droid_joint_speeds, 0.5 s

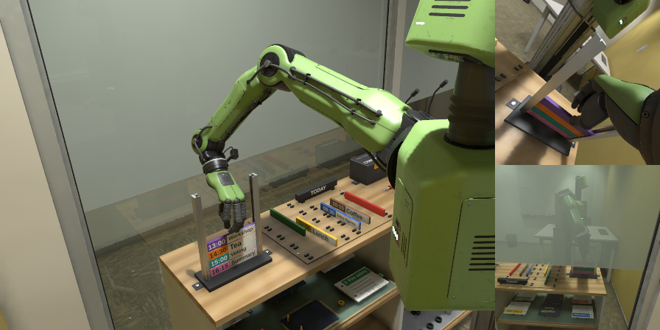R joints -59 135 76 75 15, 436 -369 128, 12 18 -98, -62 78 7, 15, tips 15 32 125, 24 62 125, 7 62 125, -10 40 66. Torso joints 629. Base. Camera 291 529 698, 9 -91 -41, -100 -7 -7

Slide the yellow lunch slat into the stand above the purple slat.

[0.01, 0.00, 0.00, 0.03, 0.01, 0.85, 0.000, 0.000, 0.000, 0.000, 0.000, 0.000, 0.000, 0.000, 0.000, 0.000, 0.000, 0.000, 0.005, 0.000, 0.000, 0.000]
